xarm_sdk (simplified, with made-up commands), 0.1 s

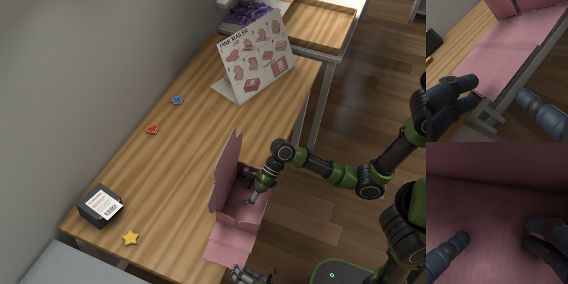R 565 -28 803, 48 7 -88, 28 -96 7, 56, tips 0 -37 145, 12 36 146, -12 36 147. L 468 260 782, 84 -44 -32, -53 -56 -63, 38, tips 0 28 146, 12 -27 147, -12 -26 146. Base. Camera 291 892 2156, 27 -61 -75, -91 -41 0
right.set_servo_cartesian([565.3, -28.1, 802.6, 175.5, -28.5, 18.3])
right.set_gripper_position(374)
right.move_thumb(0.0, -36.9, 145.4)
right.move_index(11.5, 35.9, 146.4)
right.move_middle(-11.5, 35.6, 146.5)
left.set_servo_cartesian([468.2, 260.1, 782.1, -116.7, -45.2, -98.1])
left.set_gripper_position(253)
left.move_thumb(0.0, 27.8, 145.5)
left.move_index(11.5, -27.2, 146.7)
left.move_middle(-11.5, -26.5, 146.2)
base.move(0.0, 0.0, 0.0)

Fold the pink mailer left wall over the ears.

right.set_servo_cartesian([564.8, -28.9, 790.4, 176.9, -27.9, 17.7])
right.set_gripper_position(396)
right.move_thumb(0.0, -38.6, 145.6)
right.move_index(11.5, 36.3, 146.4)
right.move_middle(-11.5, 38.4, 148.7)
left.set_servo_cartesian([486.6, 262.2, 782.9, -116.1, -47.6, -97.3])
left.set_gripper_position(255)
left.move_thumb(0.0, 28.1, 144.8)
left.move_index(11.5, -27.6, 146.4)
left.move_middle(-11.5, -26.2, 146.2)
